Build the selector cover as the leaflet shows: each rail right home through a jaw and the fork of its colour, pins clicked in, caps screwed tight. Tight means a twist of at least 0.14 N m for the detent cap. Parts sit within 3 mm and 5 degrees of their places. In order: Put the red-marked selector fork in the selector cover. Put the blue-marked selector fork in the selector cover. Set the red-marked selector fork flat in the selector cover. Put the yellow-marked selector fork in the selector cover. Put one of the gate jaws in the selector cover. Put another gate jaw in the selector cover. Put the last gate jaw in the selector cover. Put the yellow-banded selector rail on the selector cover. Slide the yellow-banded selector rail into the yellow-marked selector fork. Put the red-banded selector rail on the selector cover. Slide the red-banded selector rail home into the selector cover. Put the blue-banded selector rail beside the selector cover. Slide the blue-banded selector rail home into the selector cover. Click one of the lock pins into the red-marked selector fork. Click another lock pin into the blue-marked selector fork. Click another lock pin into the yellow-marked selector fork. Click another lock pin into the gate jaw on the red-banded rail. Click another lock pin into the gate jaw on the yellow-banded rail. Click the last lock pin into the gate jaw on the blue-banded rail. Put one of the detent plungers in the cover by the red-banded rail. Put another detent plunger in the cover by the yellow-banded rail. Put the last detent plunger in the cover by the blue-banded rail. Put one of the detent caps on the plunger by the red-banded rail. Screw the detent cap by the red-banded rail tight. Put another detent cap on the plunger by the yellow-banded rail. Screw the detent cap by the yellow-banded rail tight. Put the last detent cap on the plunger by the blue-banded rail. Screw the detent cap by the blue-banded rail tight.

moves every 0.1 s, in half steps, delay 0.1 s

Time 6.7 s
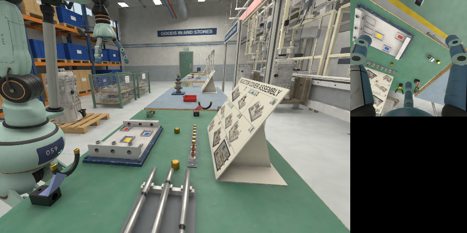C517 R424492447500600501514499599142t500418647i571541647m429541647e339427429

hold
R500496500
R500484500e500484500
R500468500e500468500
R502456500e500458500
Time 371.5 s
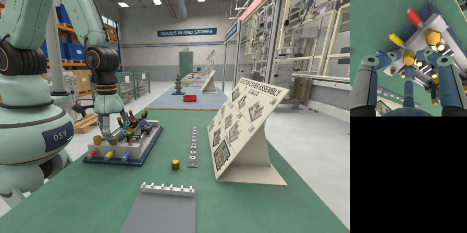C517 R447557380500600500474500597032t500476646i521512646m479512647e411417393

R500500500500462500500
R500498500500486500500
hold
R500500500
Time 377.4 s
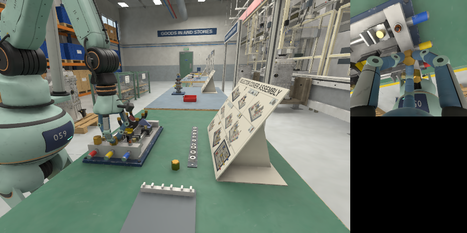C517 R447558380500600500415500448018t500483646i517506646m487510646e412417393

Ri469489480m523478480
hold
hold
Rt500512495i483494492m513489492
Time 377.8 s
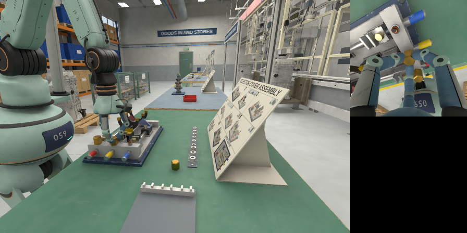C517 R447558380500600500413500451020t500482646i518507646m487511646e412417393

Rt500501500i499500500m501500500
Rt500498500i502501500m498501500
Rt500496500i503502500m497502500
Rt500495500i503503500m494502500
Rt500494500i503505500m493501500
Rt500497500i501503500
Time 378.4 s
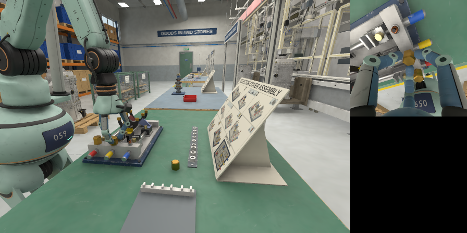C517 R447558380500600500412500452031t500476646i522510646m481513646e412417393

Ri500502500
R500488500
R502470498
R506448498500488500500
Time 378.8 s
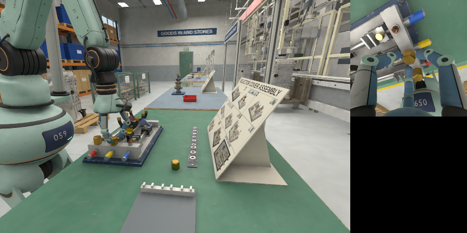C517 R447555380500600500412500452034t500475646i522512646m479513646e409415394

R514430496500468500500
R528440493500442500500
R540474487500416502500
R551502486500398502500
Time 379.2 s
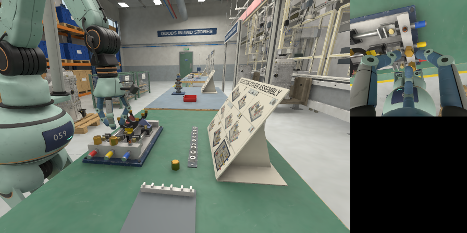C517 R453544379500600500440500420034t500475646i522512646m478513646e404412396

R553516486502394500500
R550520488502394500500
R548522488500394500500
R548522488500392498500
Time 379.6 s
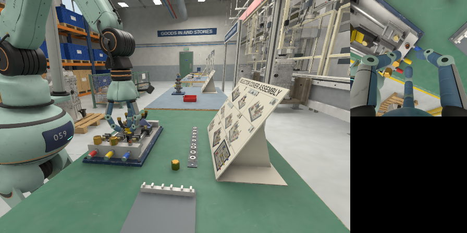C517 R464547376499600501515501401034t500475646i522512646m478513646e412418393

R551522486500390498500
R551522486500392500500
R551522486500392500500
R551522486500392498500
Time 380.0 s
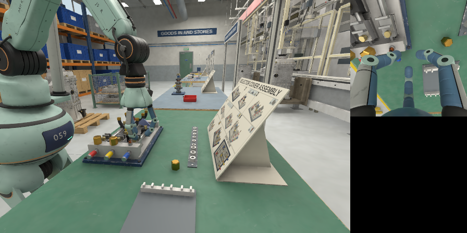C517 R475552373499600500582501443034t500475646i522512646m478513646e420425391

R550520488500392498500
R550520488500394500500
R551522486500390500500
R549522486500392500500
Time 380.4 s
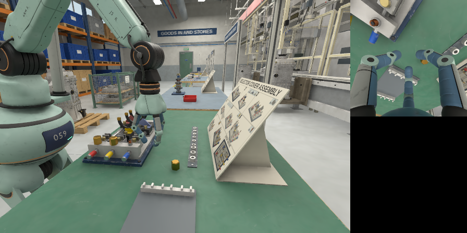C517 R486557370499600500598501519034t500475646i522512646m478513646e428433389

R548522488500394498500
R546520488500402498500
R538516489500416500500
R532514491500426500500
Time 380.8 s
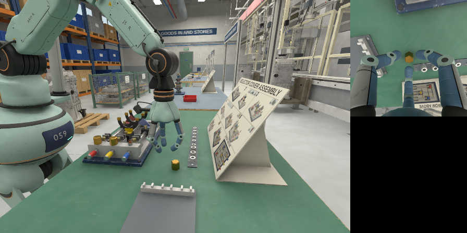C517 R495561368499600500561500579034t500475646i522512646m478513646e433441387

R528512493500440498500
R522508495500454498500
R514506496500468500500
R508504498500480500500
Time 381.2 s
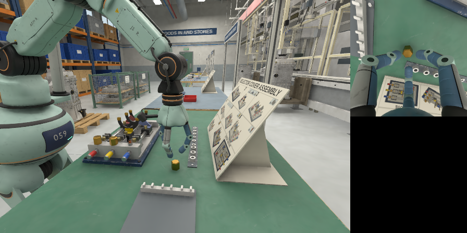C517 R500563366500600501528500596034t500475646i522512646m478513646e436446386

hold
hold
R500500500
hold
R502508500498502500500t500496500i503502500m496502500
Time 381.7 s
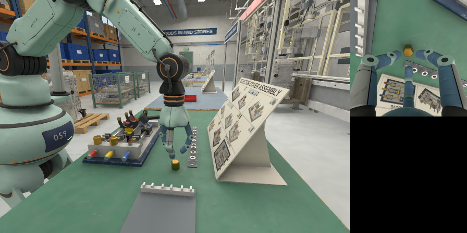C517 R501563366500600501525500597034t500475646i522512646m478513646e436446386

R502524500498504500500
R502536500500504500500i503502500
R502540500
R500536500500502498500
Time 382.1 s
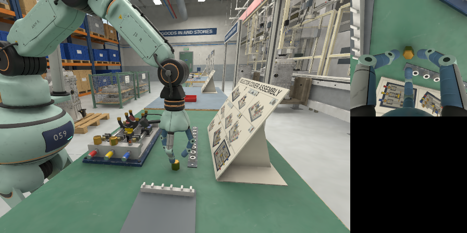C517 R501569366499600500527500596041t500472646i525514646m475515646e438451385

R500526500
R500516500
hold
R500500500
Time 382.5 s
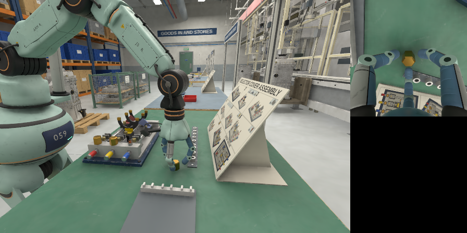C517 R501574366500600500528500596042t500471646i525514646m475515646e439453385

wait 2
Rt500504500i496498500m503498500
hold
Rt500504500i496498500m503498500
Rt500504500i496498500m503498500
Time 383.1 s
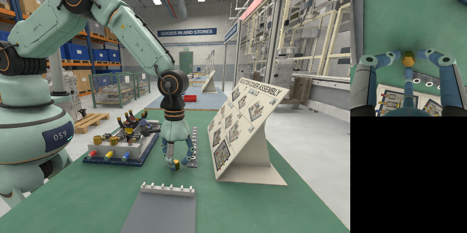C517 R501574366500600500528500596036t500475646i522513646m477513646e439453385

Rt500504500i496498500m503498500
Rt500504500i496498500m503498500
Rt500504500i496498500m503498500
Rt500504500i496498500m503498500
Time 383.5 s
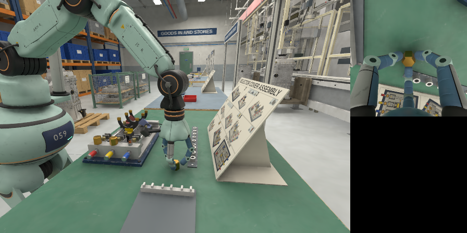C517 R501574366500600500528500596026t500480646i518510647m480511646e439453385

Rt500504500i496498500m503498500
Rt500499500i500499500m504498500
hold
Rt500506498i493495497m505497498
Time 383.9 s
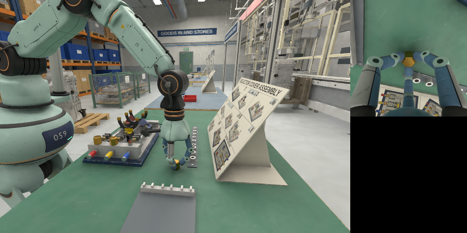C517 R501573366500600500528500596022t500481647i516510647m483509647e439453385

Rt500516494i481490490m515491491
Rt500519491i476487486m521488487
R500490500i478487486
R500474500
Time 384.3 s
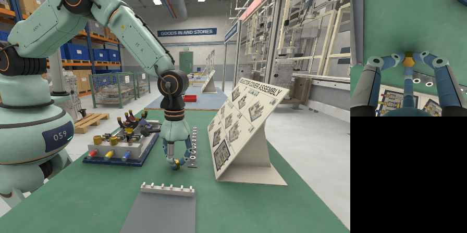C517 R501573366500600500528500596018t500484646i514509646m484509646e439453385

R492452502500492500500
R478434505500480500500
R456424513500460500500
R427428524500434502500t500518491i478486485m522488486
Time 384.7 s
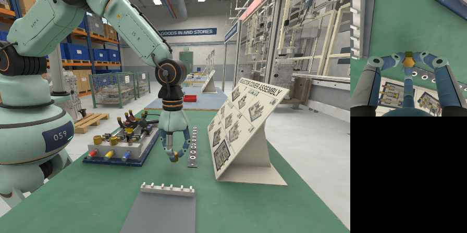C517 R498562367501600500517500598018t500484646i514509646m484509646e433441387

R409442529500418502500t500520489i475484482m525487483
R403456531500412502500t500522487i472483479m527486481
R407470529502418502500t500523486i471482478m528485480
R417478525502424502500
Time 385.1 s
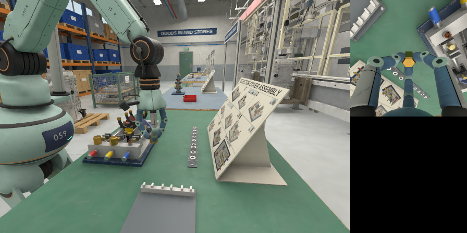C517 R478551373501600500459501591018t500484646i514509646m485509645e420424391

R429486522500436502500
R443498518500450502500
R460508513500464502500
R478516505502480502500
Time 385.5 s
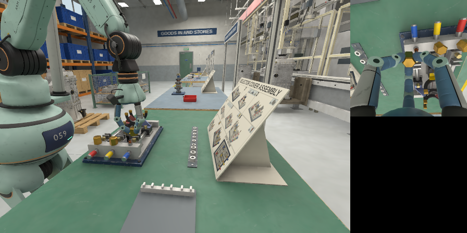C517 R464549377501600500424500565018t500484646i514509646m485509645e413418394

R492516502502492502500t500517491i477486484m521488486
Rt500515492i478487486m520489488
hold
Rt500516492
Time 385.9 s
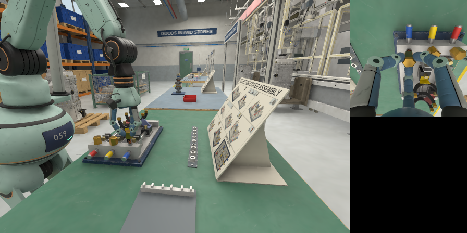C517 R462551378500600501420499560018t500484646i515509646m485509646e414419393

hold
R500502500498500500500
R500506500
R500510500
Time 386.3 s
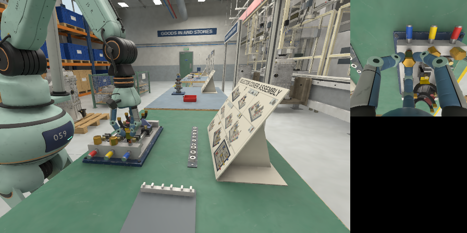C517 R462552378500600500420500560018t500484646i515509646m485509646e414419393

R500510500
R500510500
R500510500
R500510500
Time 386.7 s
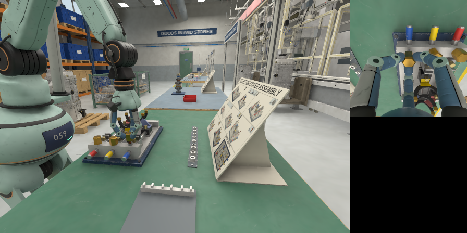C517 R462554378500600500420500560018t500484646i515509646m485509646e416420393

R500510500
R500510500
R500510500
R500508500
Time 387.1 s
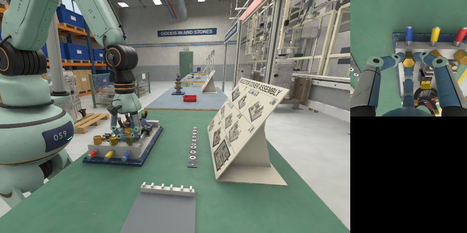C517 R462556378500600500420500560018t500484646i515509646m485509646e417422392

hold
Rt499517491i477486485m522489487
Rt499516492i478487486m520490488
Rt499517491i477486485m522489487
R500500500500508500500t499521488i473484480m526487483
R500500502500522500500t499523487i471482478m528485481
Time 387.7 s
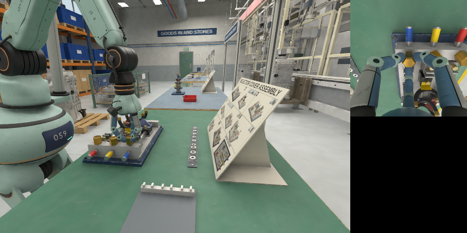C517 R462557378500600500420500561018t500484646i514509646m485509646e417422392

R500500502500542500500t499520489i473484481m525486484
R500500502500560500500t499516492i478487486m519490488
R500500502500578498500t499516492
R500502502500592498500t499517491i476487484m521489487
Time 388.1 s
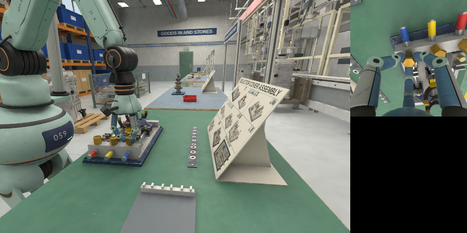C517 R462557378500600500447500585018t500484646i515508646m485509646e417422392

R500502502500600500500t499520489i473486482m523487485
R500500502500606500500t499522487i471485479m526486482
R500500502500606500500t499523487i470484478m527485481
R500502502500606500500
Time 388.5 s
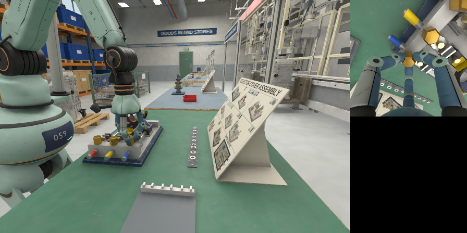C517 R462557378500600500520500598018t500484646i515508646m485509646e417422392

R502500502500606498500
R502500500500606498500
R502500500500606500500
R502500500500606500500
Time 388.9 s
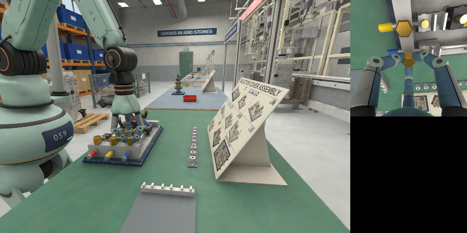C517 R462557378500600500583500556018t500484646i515508646m485509646e417422392

R502500500500606498500
R502500500500608498500
R502500500500606498500
R502500500500604498500
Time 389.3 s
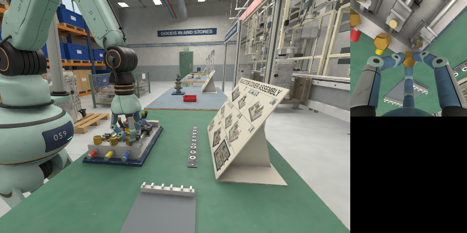C517 R462557378500600500598500480018t500484646i515508646m485509646e417422392

R502500500500606500500
R502500500500606500500
R500500500498604498500
R500500500498606498500
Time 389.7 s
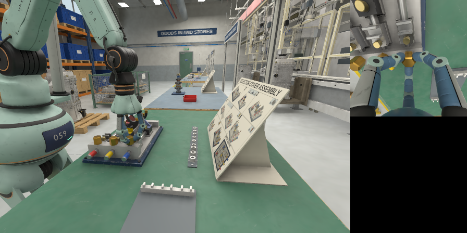C517 R462557378500600500555500416018t500484646i514509646m485509646e417422392

R500500500500604500500
R500500498500606500500
R500500498500604498500
R500500500500606498500
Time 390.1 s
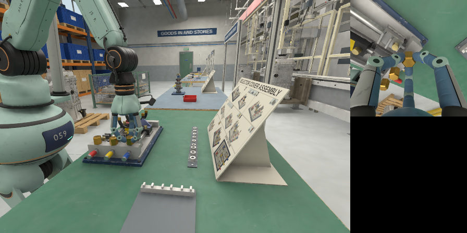C517 R462557378500600500479500402018t500484646i514509646m485509646e417422392

R500500500500604500500
R500500500500606500500
R500500500500604500500
R500500500500606500500
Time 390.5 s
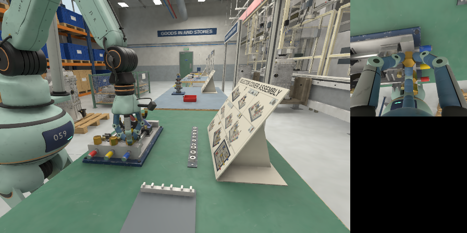C517 R462557378500600500416500446018t500484646i515509646m485509646e417422392

R500500500498594500500
R498500500498574500500t499523487i469484478
R498500500500548500500
R500500500500522500500
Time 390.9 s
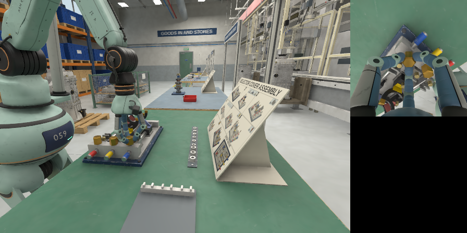C517 R462557378500600499400500505018t500484646i514509646m485509645e417422392

hold
Rt499518490i475488484m521489487
Rt499516492i477489486m519490489
R498500502500504500500t500508496i488494494m510495495
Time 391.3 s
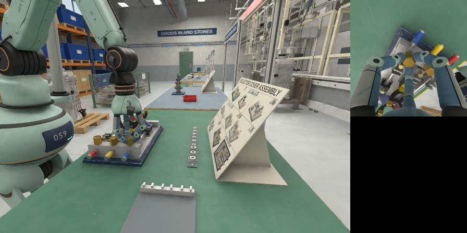C517 R462557378500600499401500510018t500484646i514509646m485509646e418422392

R498502502500512500500t500501500i500499500m501500500
R500502500502506500500t500498500i501501500m499501500
R500502500502490500500t500497500i502502500m497502500
R500502500500460500500t500494500i504503500m495502500
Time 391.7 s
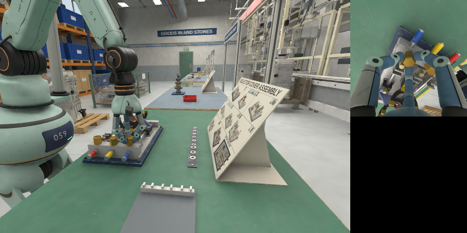C517 R462557378500600500401500512023t500481646i517510647m483511646e418422392

R500500500500424500500t500494500i505503500m494502501
R500498500500402502500t500496500m497501501
R500498500500398502500i502501500
R500500500500398500500
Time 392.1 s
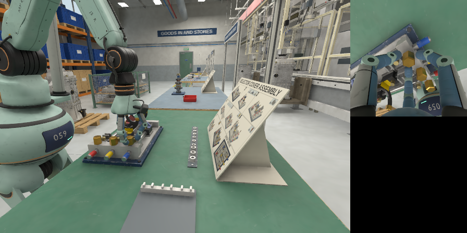C517 R462557378500600500414499448034t500475646i521513647m479512647e418422392

R500500500500396500500
R500500500500396500500
R500500500500394500500
R500500500500394500500
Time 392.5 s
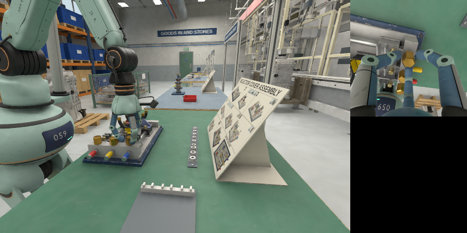C517 R462557378500600499476500403034t500475646i522513647m479512647e417422392

R500500500500396502500
R500500500500396502500
R500500500500396500500
R500500500500396500500
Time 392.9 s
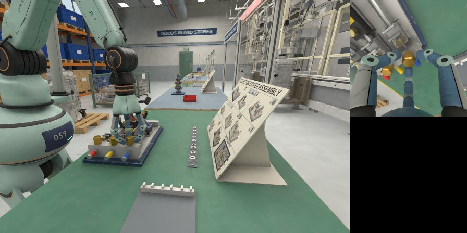C517 R462557378500600499552499414034t500475646i522513647m479512647e417422392

R500500500500396502500
R500500500500396502500
R500500500500396502500
R500500500500396500500
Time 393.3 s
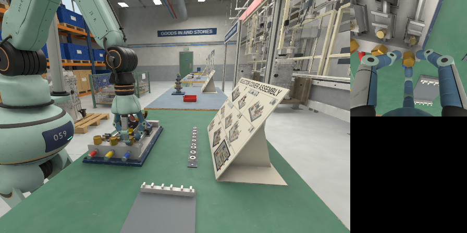C517 R462557378500600499597500475034t500475646i522513647m479512647e417422393

R500500500500394500500
R500500500500398502500
R500500500500396502500
R500500500500394502500
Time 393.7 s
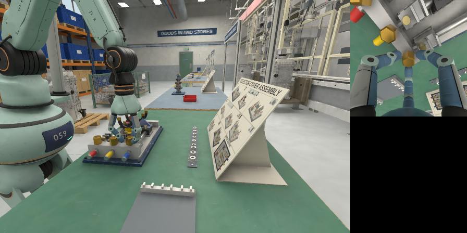C517 R462557378500600500587500550034t500475646i522513647m479512647e417422392

R500498500500394500500
R500500500500394500500
R500500500500396502500
R500500500500394502500
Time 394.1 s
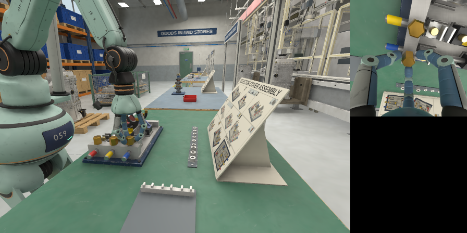C517 R462557378500600500526500597034t500475646i522513647m479512647e417422392

R500500500500394500500
R500500500500404500500
R500500500500418500500
R500500500500446500500
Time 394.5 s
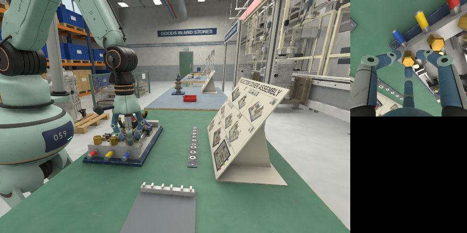C517 R462557378500600500456500590034t500475646i522513647m479512647e417422392

R500500500500476500500
hold
hold
R500500500500508500500t500505500i495497500m505497500
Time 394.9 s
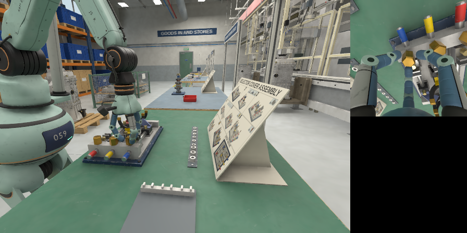C517 R462557378500600500447500585034t500475646i522513647m479512647e417422392

R500500500500518500500
R500500500500526500500t500505500i495497500m505497500
R500500500500538500500t500505500i495497499m505497499
R500500500500566500500t500505500i495497500m505497500
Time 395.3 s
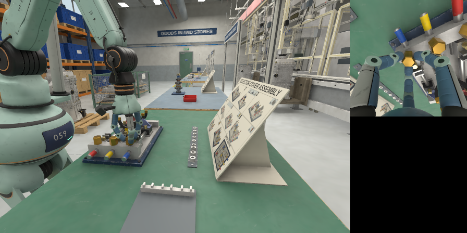C517 R462557378500600500464500593022t500481647i517510647m484509647e417422392

R500500500500596500500t500504498i494497497m506496497
R500500500500608500500t500513493i482490490m517489490
R500500500500612500500t500521487i473485480m526484480
R500500500500610500500t500523486i470484478m529483478
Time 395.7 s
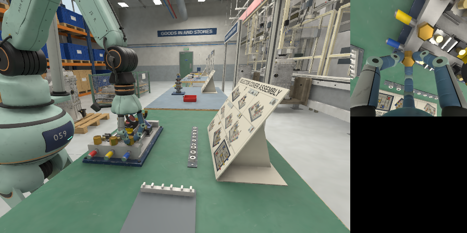C517 R462557378500600500538500593018t500483646i515508646m486509646e418422392

R500498500500612498500
R500498500500610498500t500522487i471484479m528483479
R500498500500610500500
R500498500500610500500
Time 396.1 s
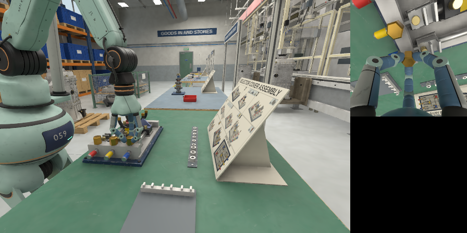C517 R462557378500600500594500534018t500483646i515508646m486509646e418422392

R500498500500610500500
R500498500500608498500
R500498502500612498500
R500498502500612500500
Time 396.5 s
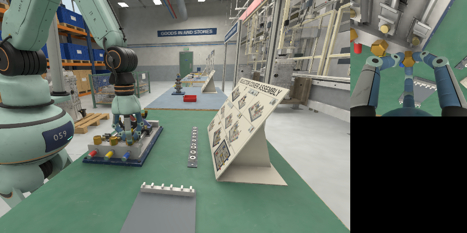C517 R462557378500600500589500454018t500483646i515508646m486509646e417422392

R500498500500608500500
R500498500500612500500
R500498500500610498500
R500498500500608498500
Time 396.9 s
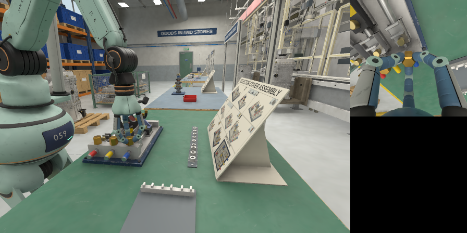C517 R462557378500600500527500404018t500483646i515508646m486509646e418422392

R502498500500610500500
R502498500500612500500
R500498500498610500500
R500498500498610498500
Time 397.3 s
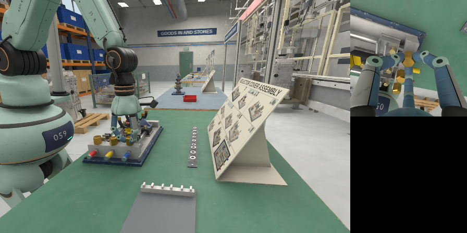C517 R462557378500600500447500415018t500483646i515508646m486509646e418422392

R502498500500610498500
R502498500500610498500
R500498500500608500500
R500498500500586500500
